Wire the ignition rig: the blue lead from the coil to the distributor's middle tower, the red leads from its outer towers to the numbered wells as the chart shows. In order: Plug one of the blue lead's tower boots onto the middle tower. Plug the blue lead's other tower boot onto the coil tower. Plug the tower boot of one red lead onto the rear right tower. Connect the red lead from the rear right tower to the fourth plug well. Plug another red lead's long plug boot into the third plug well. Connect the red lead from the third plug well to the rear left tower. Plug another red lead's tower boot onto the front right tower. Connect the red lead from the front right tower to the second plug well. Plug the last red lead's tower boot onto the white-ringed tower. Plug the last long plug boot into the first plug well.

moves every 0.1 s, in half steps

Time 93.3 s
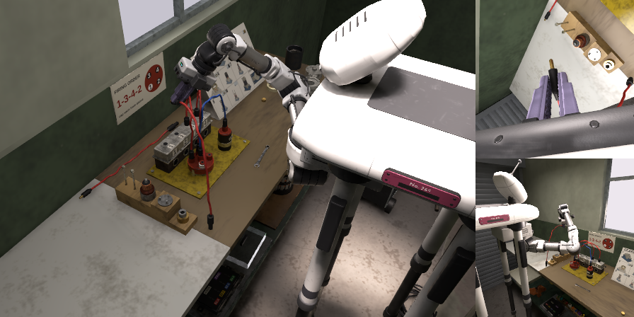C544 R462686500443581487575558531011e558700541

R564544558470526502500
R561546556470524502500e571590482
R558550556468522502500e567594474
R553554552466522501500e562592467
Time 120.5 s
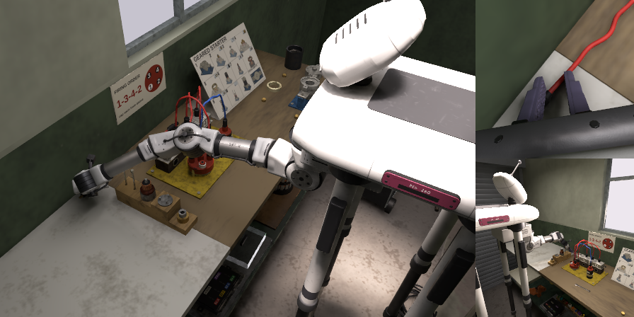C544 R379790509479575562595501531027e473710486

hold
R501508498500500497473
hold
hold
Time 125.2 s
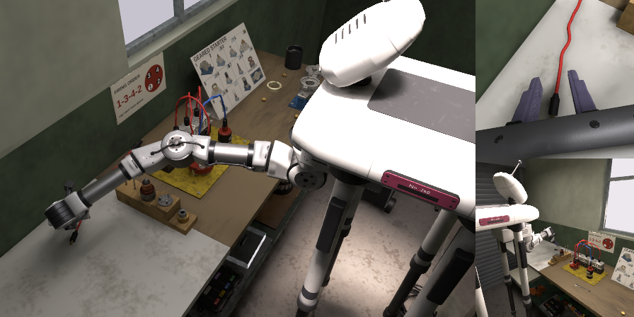C544 R379771461482577561596500528036e467700465

R502468494
R501486498
hold
hold
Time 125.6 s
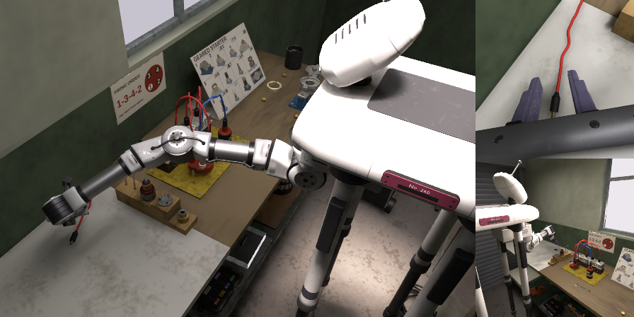C544 R380767460482577561596500528036e467698466

R498494499495490493497
R498488499493480487500
R497486500489468481500
R497490498486458476500e511476537
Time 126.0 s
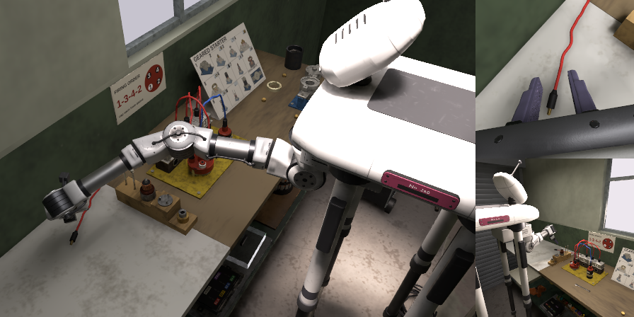C544 R380765460481580557593496537036e468695470

R495494496484450475500
R496496492483446476500
R498502493483446479500
R497502495484446482500
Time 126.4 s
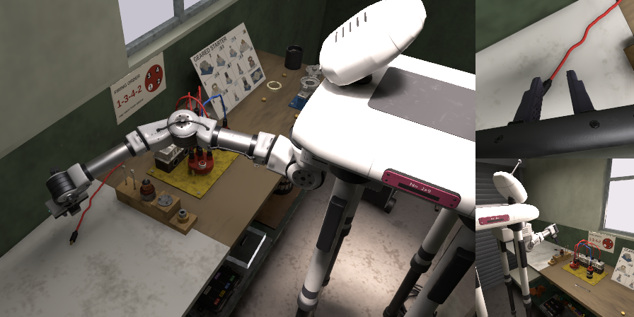C544 R379764459478589540571487569033e471692478

R498504493487444484500
R496504492486442486500
R497504490486442489500
R498504493486442492500
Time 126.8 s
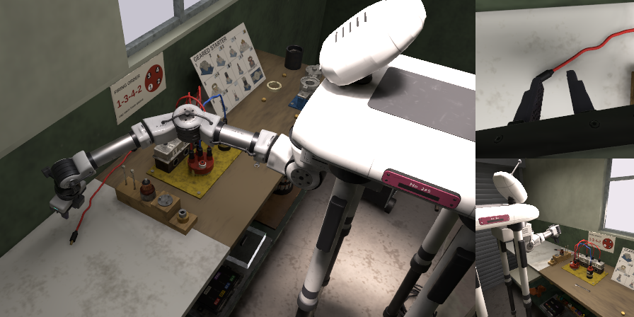C544 R378764457475595518532491594033e473694485

R498504493487440494500
R496502492487440497500
R497502490487440500500
R499502492488440503500
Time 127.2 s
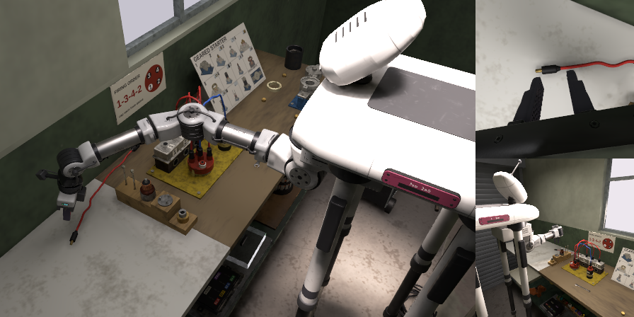C544 R377765455474597497489500599033e476697492

R499504492488442506500
R498502493485442509500
R499502492486442512500
R501502493487442513500
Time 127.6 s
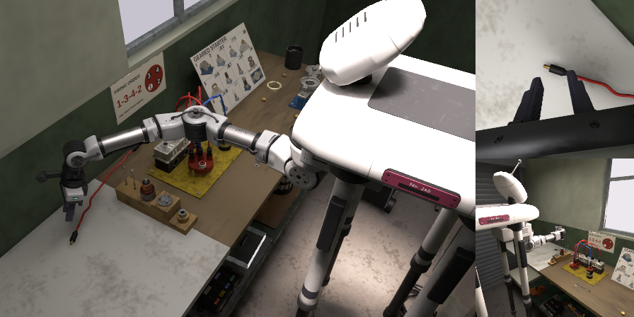C544 R377765454474594479454507589033e478703496

R500504490488442516500
R501506493488444518500
R501508493487444523500
R501512493486446524500
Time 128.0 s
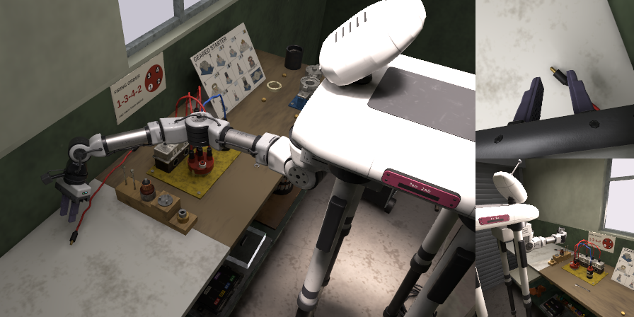C544 R377766452475587458419505558033e480710498

R502522494487452523500
R501530496490460523500
R501534496493474515500
R501534498498488506500
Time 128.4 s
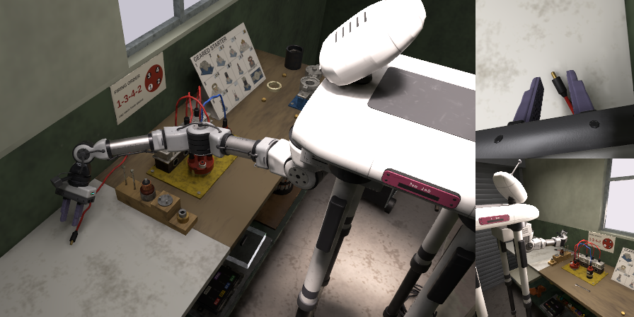C544 R378772451477579444406495533033e481719497

R500522500
R500510500500500500500
R500500500
hold
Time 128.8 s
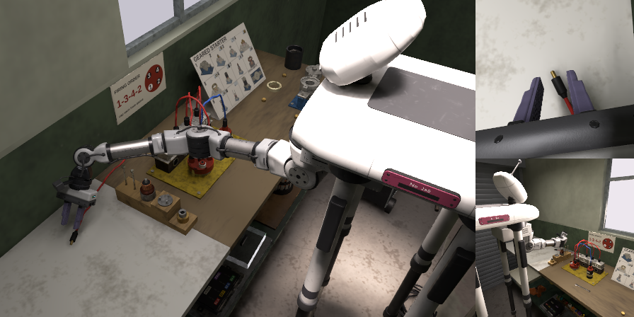C544 R378775451477579443405495531033e481720496

hold
hold
R497516500499498502500
R496534499
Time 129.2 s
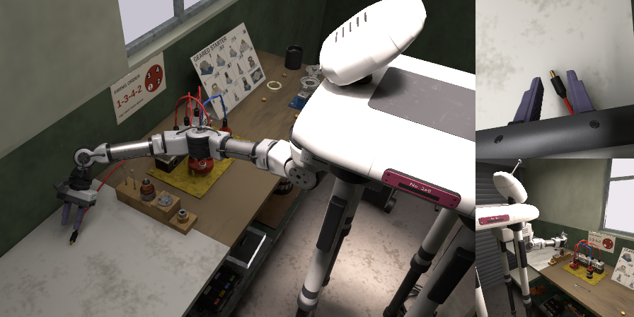C544 R377775451477579443405495531033e480721496

R496548499
R497550498
R498544499
R500538500
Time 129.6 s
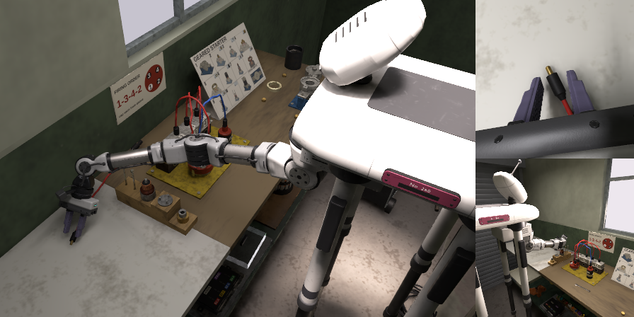C544 R377785451477579443405495531033e479725491

R500530500
R500524500
R500512500
hold
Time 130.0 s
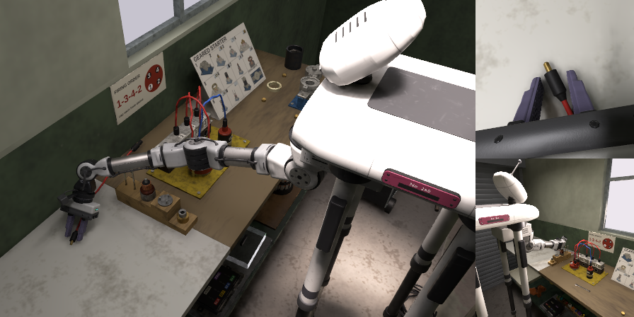C544 R377790451477579443405495531033e479727489

hold
R500500500500500500467
hold
hold
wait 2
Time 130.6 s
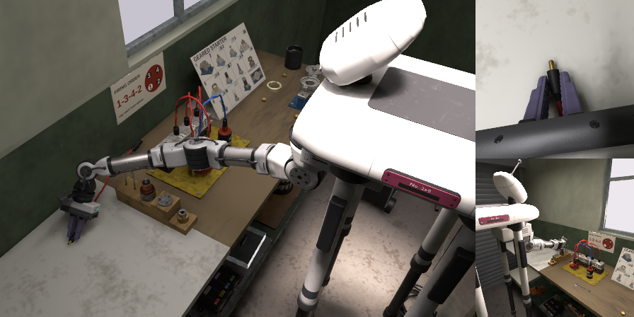C544 R377790451477579443405494531013e479727490

R500504500
hold
hold
R501474498
R501442498
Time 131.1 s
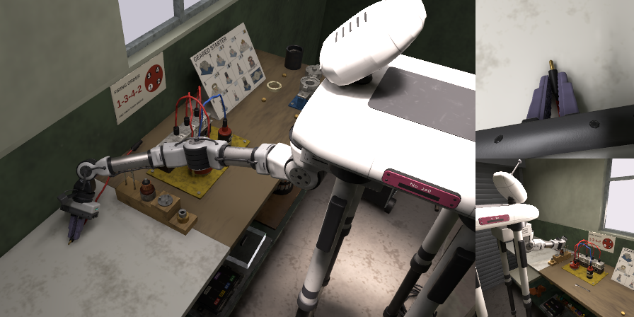C544 R377790451477579443405495531011e479727490

R503404500
R504382498
R504370498
R504368498
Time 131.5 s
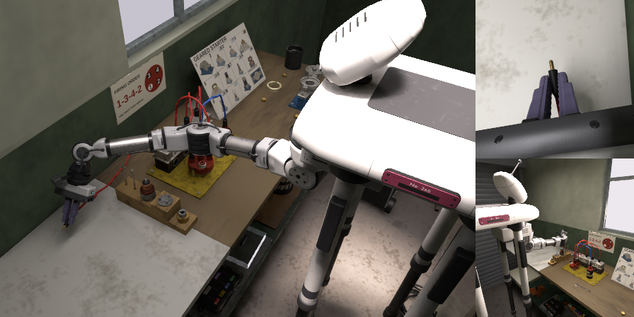C544 R378766451477579443405494531011e481716498

R506366499
R506366502
R506366505
R506366505
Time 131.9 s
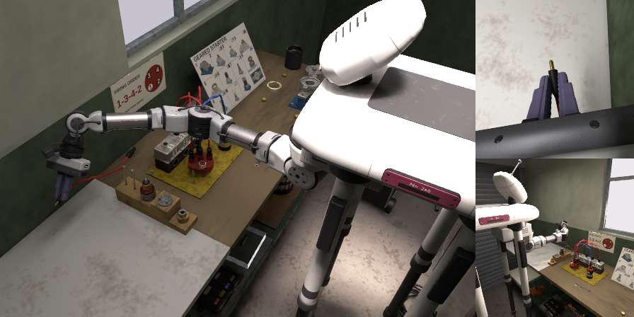C544 R379738451477579443405494531011e481703501

R507368508
R508368512
R512368517
R516372525
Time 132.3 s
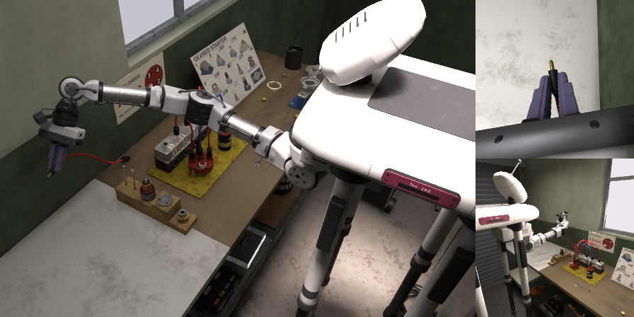C544 R380714453477579443405495530011e481688499

R524378537503500500500
R533386552508500496500
R548408571518500494500
R565434582526500490500
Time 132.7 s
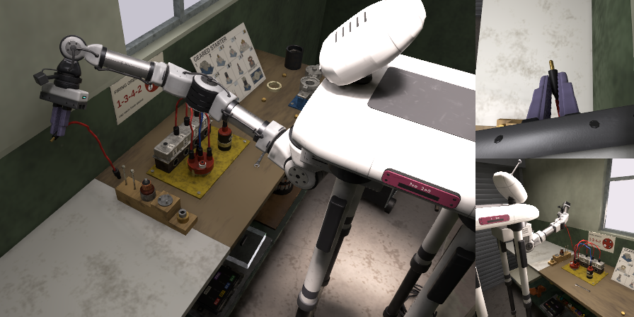C544 R388687464479582448405495530011e484674497

R586472576534500489500
R597500554538502487500
R592516519534512486500
R578518488528524487500
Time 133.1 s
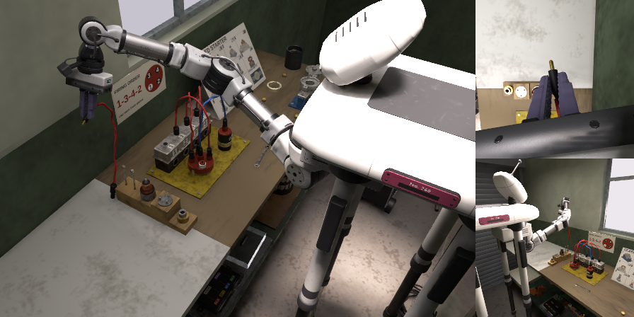C544 R406684476484594470405494532011e496666509

R565518470523534487500
R557518464519540489500
R551516464516540490500e519482505
R550514466514540488500e507490501
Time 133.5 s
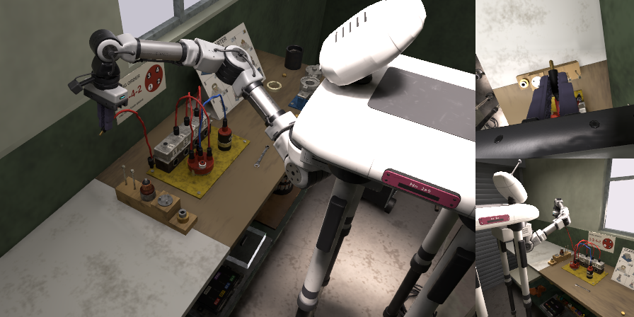C544 R419688469486598489417495555011e503661513

R546514468512542489500
R545516472510542487500
R546520478510542487500e500500497
R546520480507542488500e494508501
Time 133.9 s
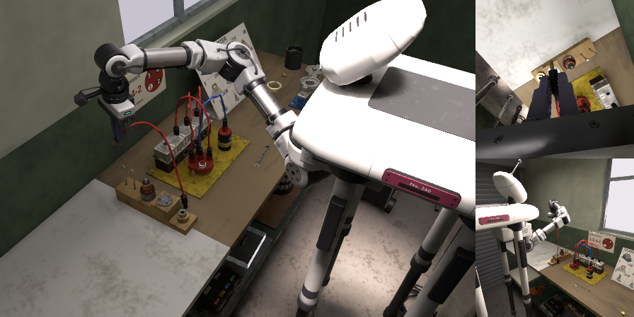C544 R428691463493600500437495577011e504658512

R544524486507542488500e502502501
R543524494506542487500
R546530503506544487500
R547534512503544487500
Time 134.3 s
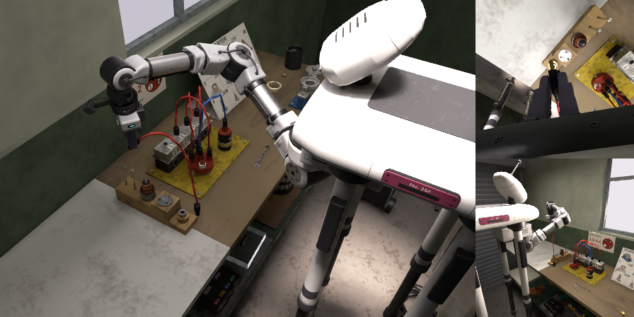C544 R438697462503600506463496593011e506658513

R548540523504542488500
R549546534507540485500
R557558553515534484500
R564568571522526482500
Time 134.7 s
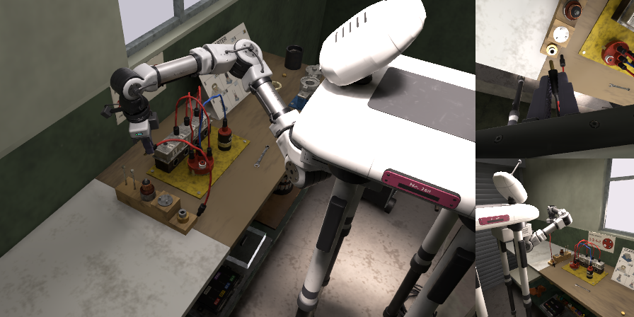C544 R448707469514598510490492599011e512658517

R565574582527514476500
R560572586525502469500
R549566583522488466500
R543560575518478468500
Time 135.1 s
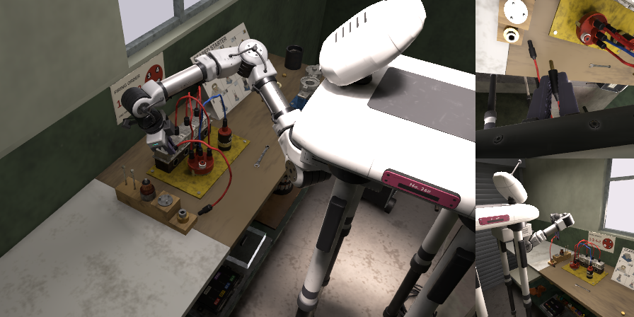C544 R460721486533591526489476597011e516661521

R536552567517470472500e501510506
R533546562513466474500e503502502
R529542556510464475500
R526540554509464476500
